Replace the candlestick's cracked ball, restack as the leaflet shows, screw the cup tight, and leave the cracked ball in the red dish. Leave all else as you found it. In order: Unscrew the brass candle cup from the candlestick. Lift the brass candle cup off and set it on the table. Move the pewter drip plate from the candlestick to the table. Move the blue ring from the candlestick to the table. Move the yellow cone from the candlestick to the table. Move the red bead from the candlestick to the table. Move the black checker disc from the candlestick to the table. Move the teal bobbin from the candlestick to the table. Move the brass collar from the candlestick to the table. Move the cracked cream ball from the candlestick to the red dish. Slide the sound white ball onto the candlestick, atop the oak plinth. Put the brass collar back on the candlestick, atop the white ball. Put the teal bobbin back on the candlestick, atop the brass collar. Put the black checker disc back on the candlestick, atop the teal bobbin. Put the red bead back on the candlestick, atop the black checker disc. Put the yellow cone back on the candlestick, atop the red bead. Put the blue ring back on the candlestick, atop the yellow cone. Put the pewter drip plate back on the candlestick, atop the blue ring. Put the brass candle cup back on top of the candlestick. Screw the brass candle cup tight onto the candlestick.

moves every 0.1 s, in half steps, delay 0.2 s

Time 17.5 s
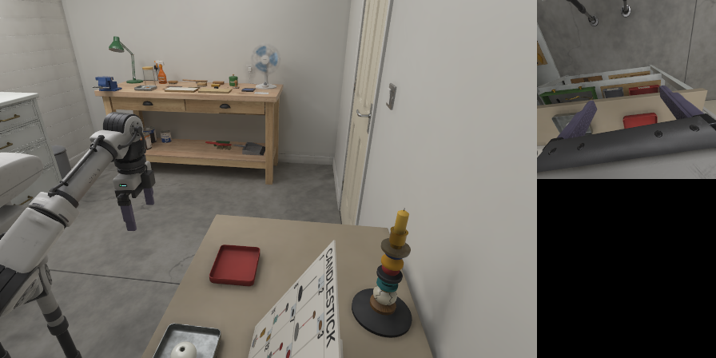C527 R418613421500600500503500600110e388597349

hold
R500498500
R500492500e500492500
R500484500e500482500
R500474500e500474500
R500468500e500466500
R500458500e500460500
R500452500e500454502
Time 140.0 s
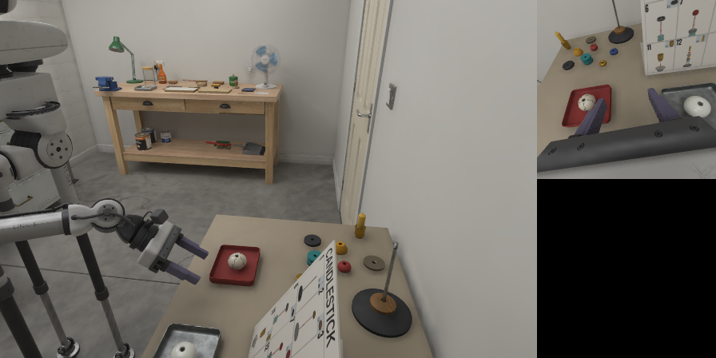C527 R461627389582557495493501400072e331582358

R486546401498530501500
R483544405498530501500
R486536423500524500500e491542514
R490526442500518500500e492534511
R494514467500510500500e498516505
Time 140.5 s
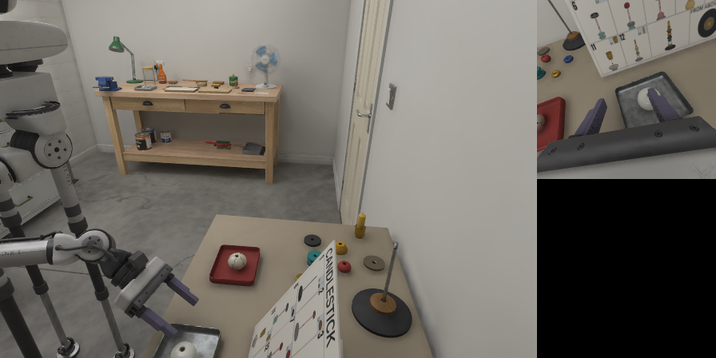C527 R458637363578557474467501405072e324593361

hold
hold
hold
hold
R509516495
R516532492
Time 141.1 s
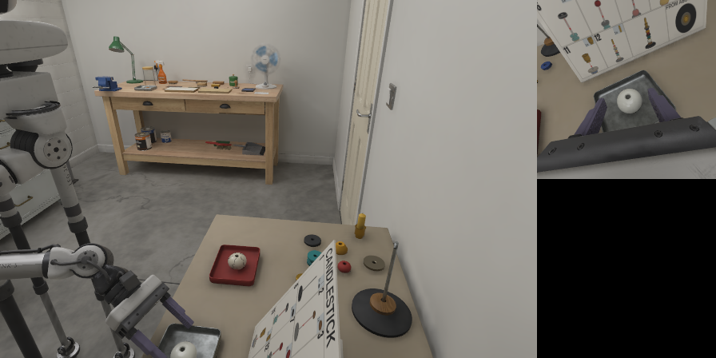C527 R456641355575557467459501409072e323597363

R519542490
R516538492
R512524496
R504510498
hold
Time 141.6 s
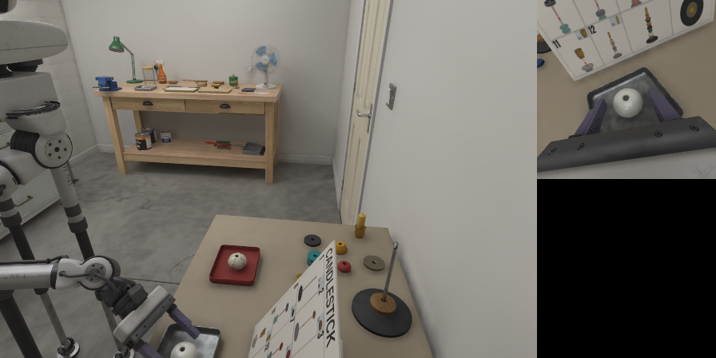C527 R460648353575557468460501409072e327601363

R500500500500502500460
R500500500500500500460
R500500500500500500460
hold
hold
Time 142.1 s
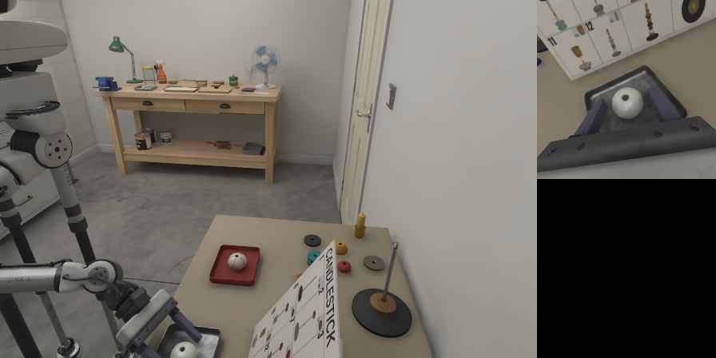C527 R460649353575557467459501409072e327603363

R500500500500500500460
R500500500500500500490
R500500500500500500490
R500500500500500500490
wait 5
R500476500
R502450504
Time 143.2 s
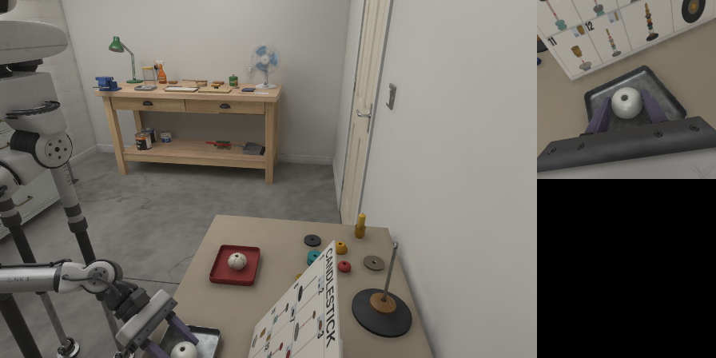C527 R460649353575557467459501409050e327602363

R510424515e510460485
R520412530
R534410547
R541416560
R545422567
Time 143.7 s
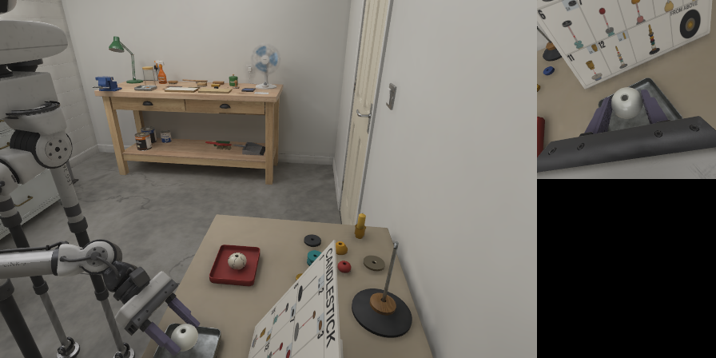C527 R462636356575557467459501409050e329595361

R545422567
R546422566
R545420564
R545420564
R545420564
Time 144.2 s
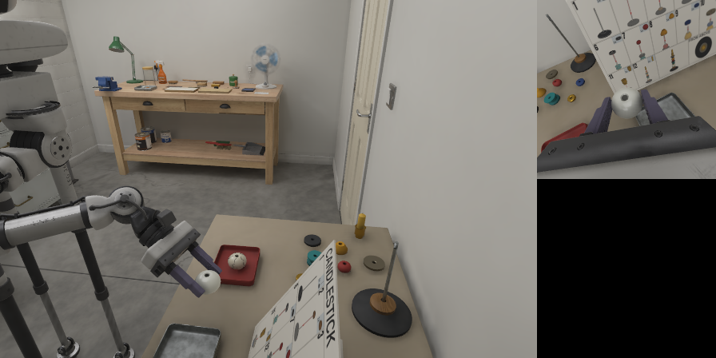C527 R472616372575558467459501409050e345585356

R546422566
R545422567
R544422565499500498500
R542426562
R536438551
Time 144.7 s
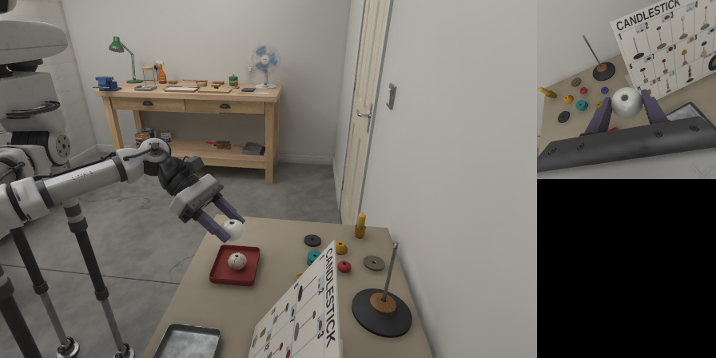C527 R484596388575558467459501409050e366573356

R528452540
R514472522
hold
R500498500
hold
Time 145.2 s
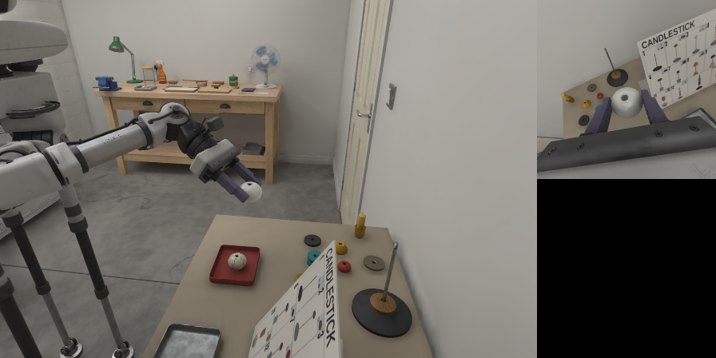C527 R492582400575557467459500409050e381563361

hold
B504500500
B513500500
B526500500
B539500500
B551500500
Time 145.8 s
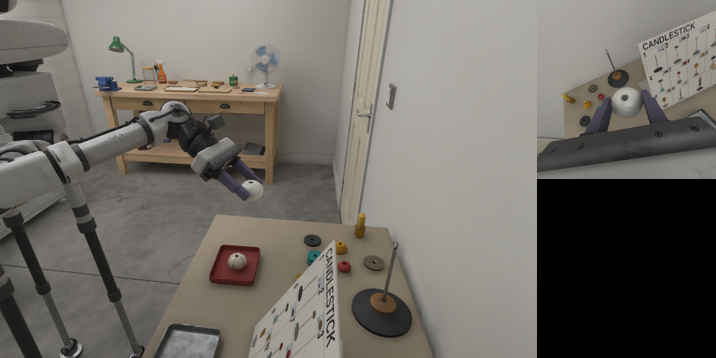C527 R493582400575557467459500409050e382563360

B560499501
B565499501
B567499501
B565500500
B561500500
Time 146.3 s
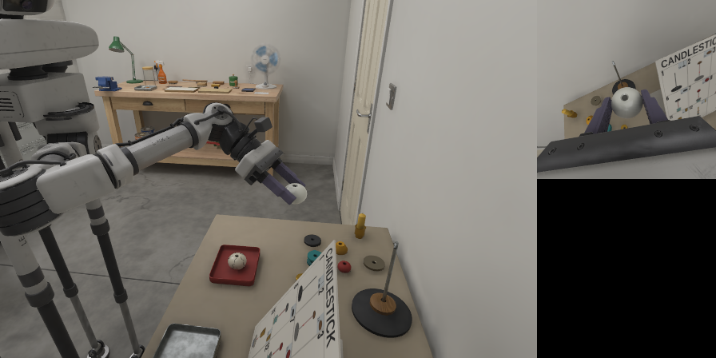C527 R519582396575557467460500409050e408563357

B553500500
B543500500
B531500500
B517500500
hold
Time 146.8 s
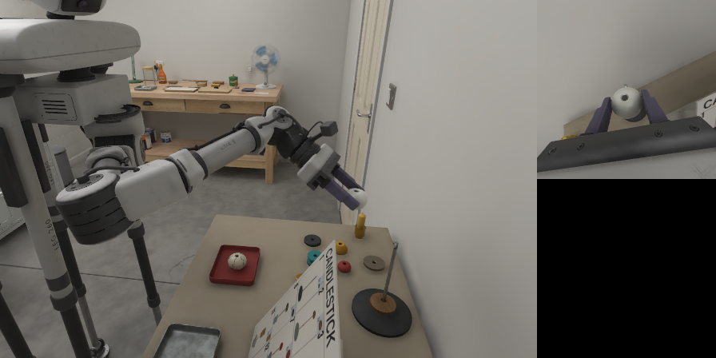C527 R548583392575558467460500409050e437563352

hold
hold
hold
hold
hold
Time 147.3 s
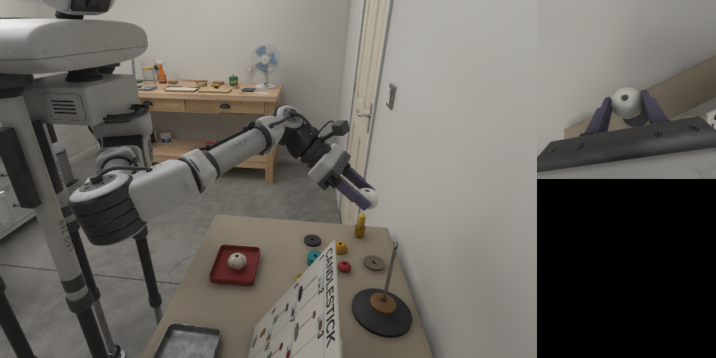C527 R552582391575557467460500409050e441563352

hold
R500500500
hold
hold
R502524499
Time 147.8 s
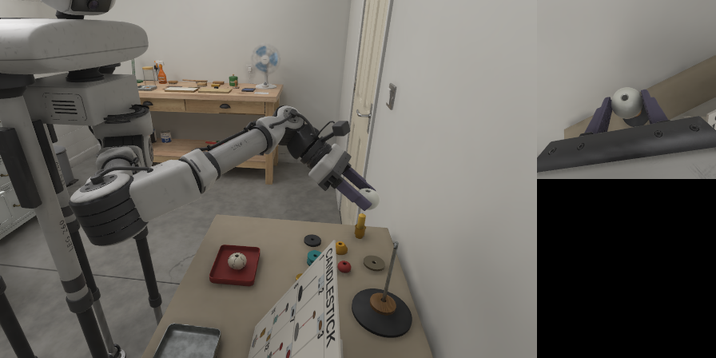C527 R552582391575557467460500409050e441563352

R504550500
R507566501
R504560500
R502538499
R500514500
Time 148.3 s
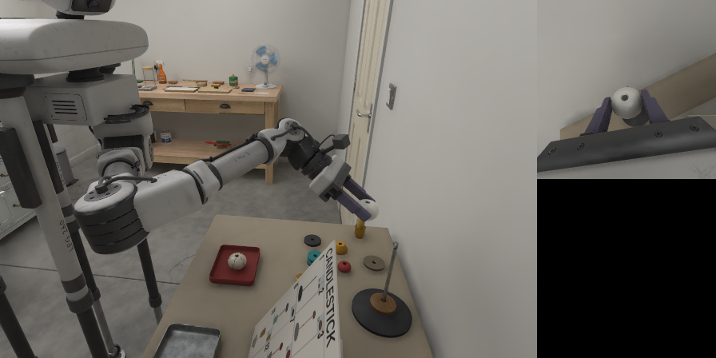C527 R553590391575557467460500409050e442568352

hold
hold
R516500492501500502500
R535502484
R553504476
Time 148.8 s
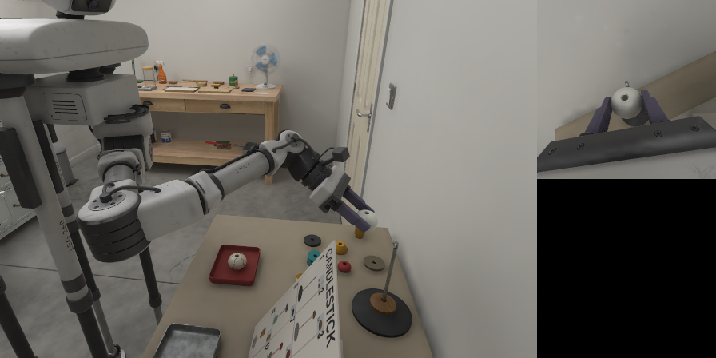C527 R553595391575557467460500409050e442571351

R562506472
R558506472
R545506478
R524510490
R508514498
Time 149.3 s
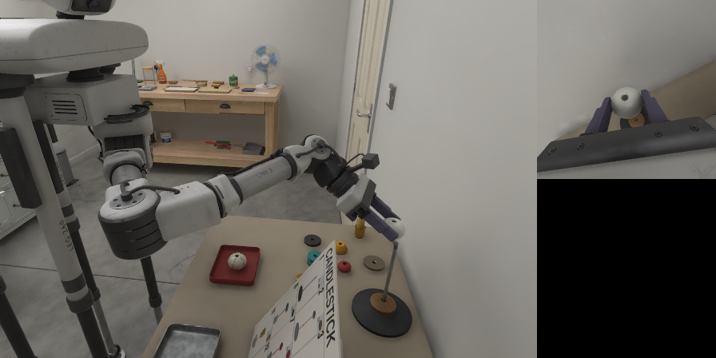C527 R567596385574558467459501409050e448571354

R500520500
R500526500
R500544500
R500562500
R500582500
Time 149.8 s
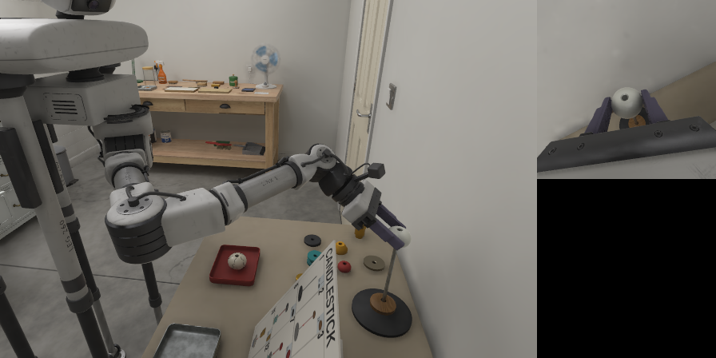C527 R569601384575558467460501409050e450574355

R498594501
R498600501
R498598501
R500594500
R500586500
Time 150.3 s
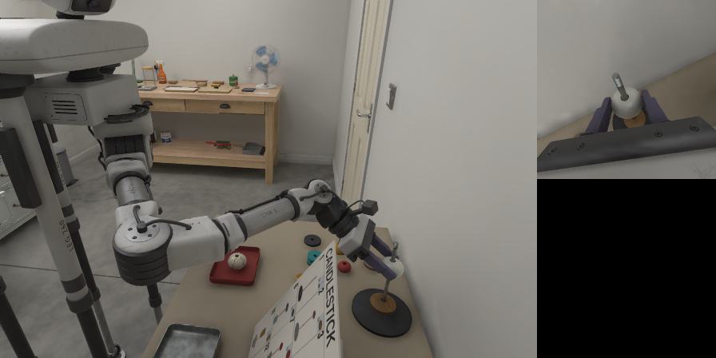C527 R569623384575558467459501409050e449586355

R500566500
R498544501500500500517
R498522501
hold
R500500500
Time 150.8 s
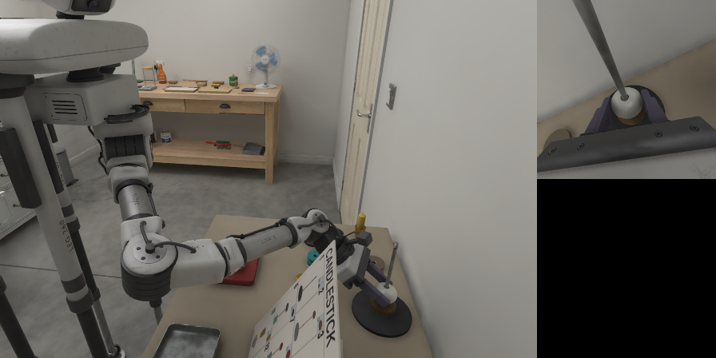C527 R569640384575558467459501409050e448597357

hold
hold
hold
hold
R480494509
R457488521500500500485
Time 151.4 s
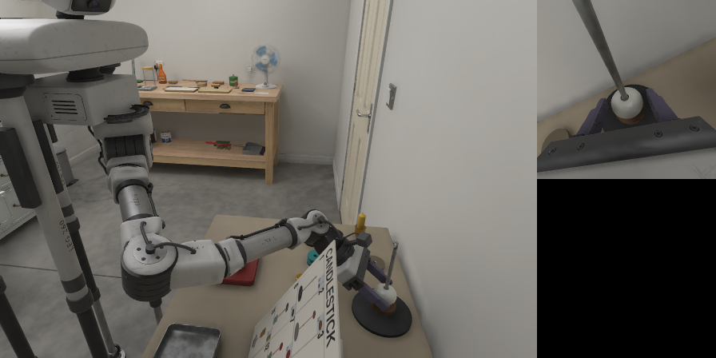C527 R569641384575558467459501409067e448597357

R431484532
R416486542
R408496549
R406508554
R407516556500500500500
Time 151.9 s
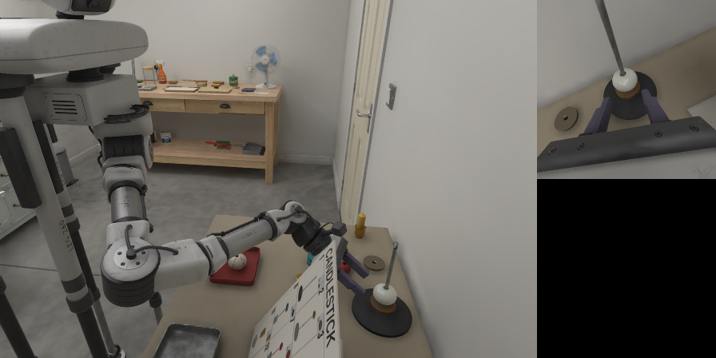C527 R554638391575558468460501409052e441597354

R408518558
R408516558
R412516556
R425514546
R444512534
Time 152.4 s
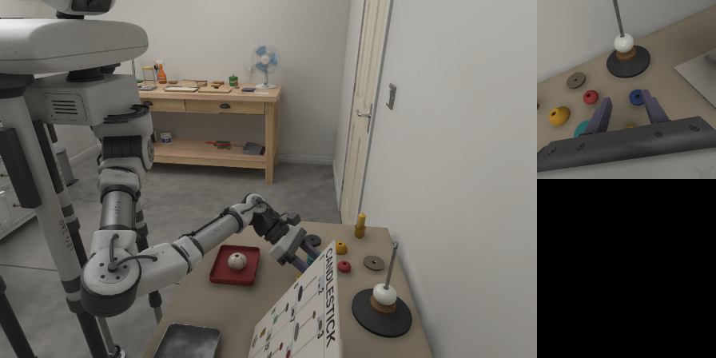C527 R530641405575558468460501409052e432602353

R469508519
hold
hold
R500500500
hold
hold
